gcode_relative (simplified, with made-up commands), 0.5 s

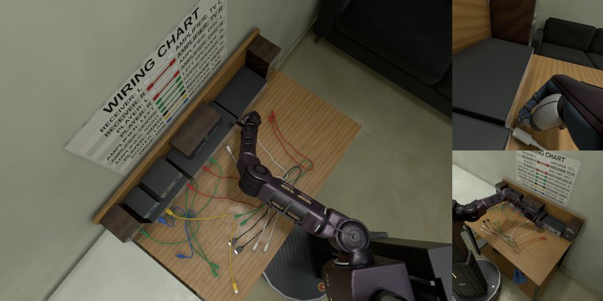R 264 -694 39, 30 -40 -87, -80 -60 0, 0, tips 12 34 104, 14 43 105, 6 37 58, -8 35 51, -18 34 47. Base. Camera 410 -252 1240, -3 -24 -97, -99 14 0

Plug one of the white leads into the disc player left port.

G91 G1 X-2.6 Y-2.9 Z2.1 A0.0 B0.1 C1.9 S5.1
M100 (thumb) -0.8 -16.8 1.1
M100 (index) -1.7 16.9 2.8
M100 (middle) 0.0 -1.0 3.3
M100 (ring) 0.0 -2.1 3.2
M100 (little) -0.2 0.0 1.0
